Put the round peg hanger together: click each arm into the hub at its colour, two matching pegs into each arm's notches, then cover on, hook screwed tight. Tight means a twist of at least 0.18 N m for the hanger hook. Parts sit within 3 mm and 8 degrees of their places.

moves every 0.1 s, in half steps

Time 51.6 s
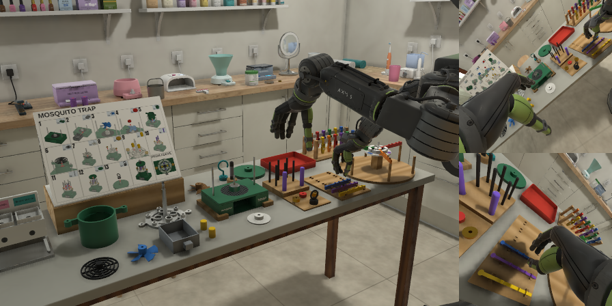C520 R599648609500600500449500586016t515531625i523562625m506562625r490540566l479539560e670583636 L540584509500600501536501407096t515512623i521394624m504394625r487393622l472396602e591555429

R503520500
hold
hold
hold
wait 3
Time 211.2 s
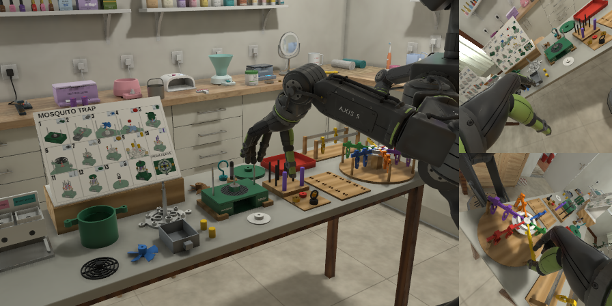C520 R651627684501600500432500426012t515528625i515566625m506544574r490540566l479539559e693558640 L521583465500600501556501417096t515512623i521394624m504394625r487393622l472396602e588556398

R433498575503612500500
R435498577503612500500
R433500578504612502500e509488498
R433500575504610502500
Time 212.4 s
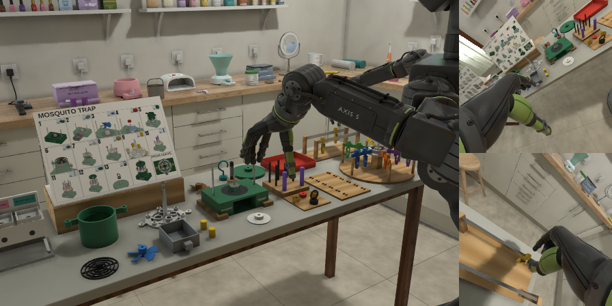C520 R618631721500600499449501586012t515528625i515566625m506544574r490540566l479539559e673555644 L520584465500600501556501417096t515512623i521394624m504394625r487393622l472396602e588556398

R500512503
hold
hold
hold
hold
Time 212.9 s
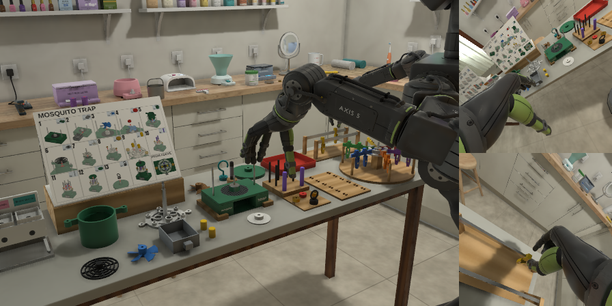C520 R618633722500600500450500587012t515528625i515566625m506544574r490540566l479539559e672556644 L520583465500600501556501417096t515512623i521394624m504394625r487393622l472396602e588555398

hold
hold
hold
R503498497
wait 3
R500506500
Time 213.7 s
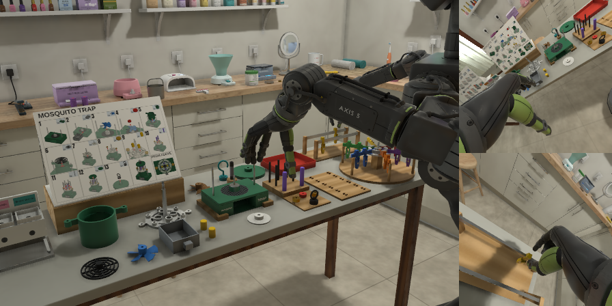C520 R619633722500600500450500587012t515528625i515566625m506544574r490540566l479539559e673556644 L520583465500600501556501417096t515512623i521394624m504394625r487393622l472396602e588555398

R500516500500498500500
R499522499
R499520499
R500512500
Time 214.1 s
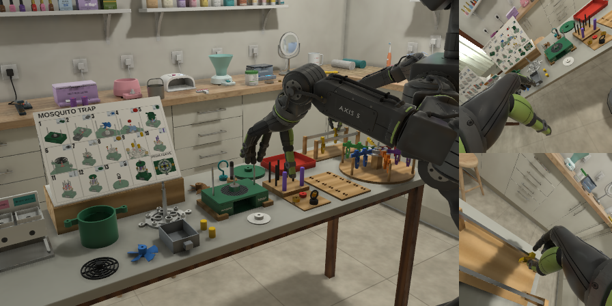C520 R618637722500600500449500586012t515528625i515566625m506544574r490540566l479539559e671559644 L520583465500600501556501417096t515512623i521394624m504394625r487393622l472396602e588555398

hold
R501498499
Rt500507499i500495500
hold
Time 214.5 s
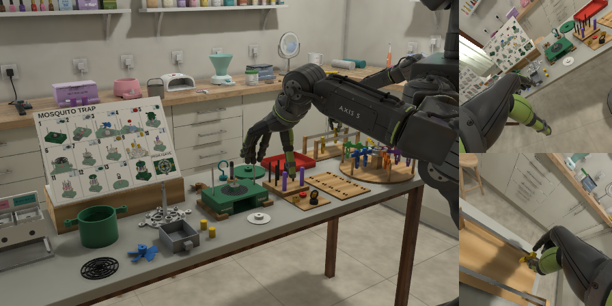C520 R618638722500600500449500586008t515531625i515563626m506544574r490540566l479539559e671560644 L520583465500600501556501417096t515512623i521394624m504394625r487393622l472396602e588555398

Ri501495500
Rt500504500i501495500
Rt500499500i501495500
Rt500499500i500498500
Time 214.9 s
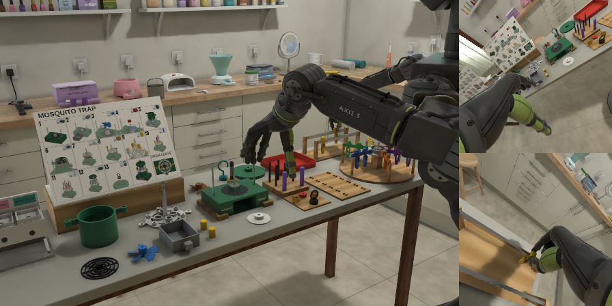C520 R618638722500600500449500586004t515533625i516559626m506544574r490540566l479539559e671559644 L520583465500600501556501417096t515512623i521394624m504394625r487393622l472396602e588555398

Rt500504498i500496498r500500499
Rt501510497i501493497m500500497r500500497l500500498
Rt501513496i501490496
Rt501511497m500500497r500500497l501500497
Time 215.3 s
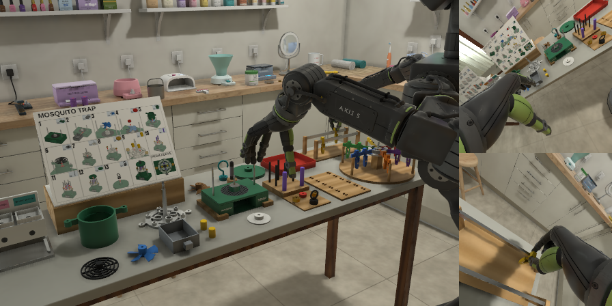C520 R618638722500600500449500586001t515535624i516558625m506544571r490540564l479539557e671560644 L520583465500600501556501417096t515512623i521394624m504394625r487393622l472396602e588555398

Rm500500497r500500497
Ri502490497m500500497r500500497l501501498
Rm500500497r500500497l500500498
R501496499
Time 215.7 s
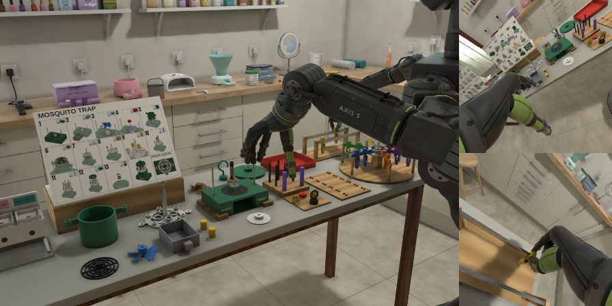C520 R618638722500600500449500586001t515535624i516558625m507544568r490540560l479540555e671560644 L520583465500600501556501417096t515512623i521394624m504394625r487393622l472396602e588555398

R501484499m500500497r500500497l500500498
R501466499
R500440497
R500416497500502500500m500500497r499501498l500501498
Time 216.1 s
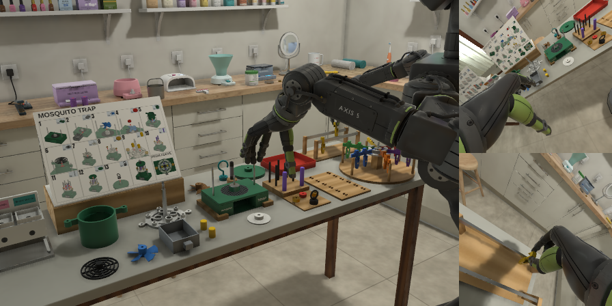C520 R618629722500600501449500586001t515535624i516558625m507544565r491540558l479540553e673556644 L520583465500600501556501417096t515512623i521394624m504394625r487393622l472396602e588555398

R503410492500508500500
R508418482497518500500e542466492
R515442465497536500500t502510497m500501499r500502499l500501499e547480493
R521462454500552500500e547494493
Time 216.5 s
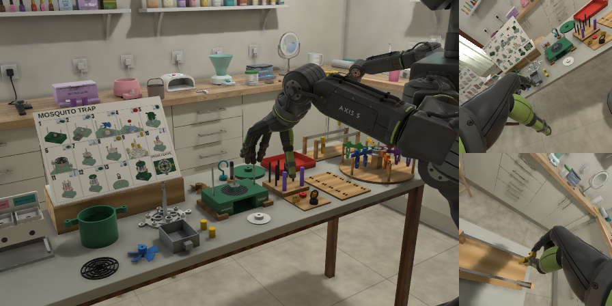C520 R621614716500600499467501595002t515535624i516558625m507545563r490542556l478541551e682548643 L520583465500600501556501417096t515512623i521394624m504394625r487393622l472396602e588555398

R526474445501562499500e537498494
R531484435501576499500
R534494424500588500500
R537498416500596500500
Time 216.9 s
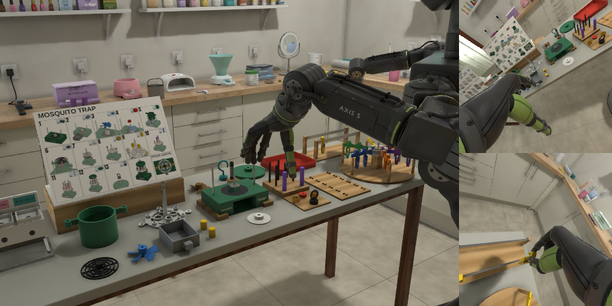C520 R627611702499600501525499597002t515535624i516558625m507545563r490542556l478542551e688548641 L521583465500600501556501417096t515512623i521394624m504394625r487393622l472396602e588555398

R539500412499602499500
R541500407497604497500
R542502409497604497500e473496506
R542508409496604498500e477496504
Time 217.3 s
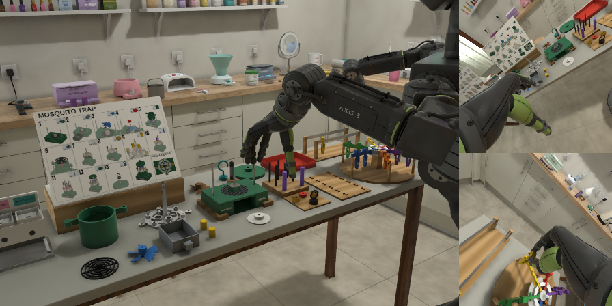C520 R636611683499600502586500552002t515535624i516558625m507545563r490542556l478542551e685548642 L520583465500600501556501417096t515512623i521394624m504394625r487393622l472396602e588555398

R540514413496600498500
R532530428497580497500
R524548446496558498500
R515566468497534500500
